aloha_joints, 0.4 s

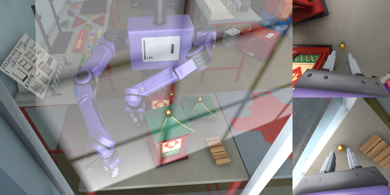R joints 76 31 93 55 -69 -96 -87, 636 -265 54, 0 0 -100, -65 -76 0, 38. L joints 102 -15 60 79 -36 -77 -89, 344 -143 76, -20 4 -98, -18 -98 0, 36. Torso joints 774. Base. Camera 1127 -92 971, -72 0 -69, 4 100 -4
[1.782, -0.270, 1.054, 1.380, -0.621, -1.336, -1.547, 0.38, 1.322, 0.547, 1.630, 0.959, -1.197, -1.668, -1.511, 0.40, 0.774, 0.000, 0.000, 0.000]

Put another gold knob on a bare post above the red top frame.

[1.745, -0.286, 1.024, 1.356, -0.651, -1.302, -1.564, 0.38, 1.321, 0.547, 1.628, 0.959, -1.201, -1.663, -1.511, 0.40, 0.774, 0.000, 0.000, 0.000]
